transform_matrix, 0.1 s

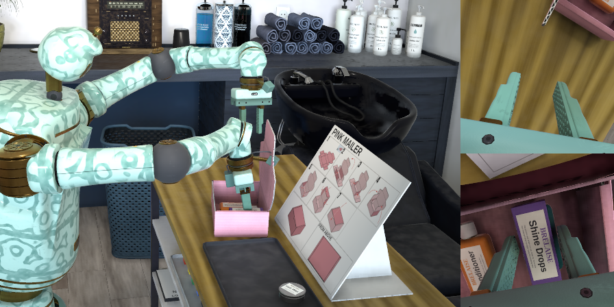R 601 29 45, 18 0 -98, 6 -100 1, 45. L 613 289 189, 4 -13 -99, -95 -33 1, 38. Base. Camera 525 -1578 741, 1 95 -32, 100 0 4
right matrix: 0.981 0.057 0.183 0.601 0.057 -0.998 0.002 0.029 0.183 0.008 -0.983 0.045; gripper: 0.045
left matrix: 0.324 -0.945 0.038 0.613 -0.937 -0.326 -0.125 0.289 0.131 0.005 -0.991 0.189; gripper: 0.038
base: 0.000 0.000 0.000

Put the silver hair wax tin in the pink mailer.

right matrix: 0.982 0.057 0.183 0.602 0.057 -0.998 0.003 0.029 0.182 0.008 -0.983 0.071
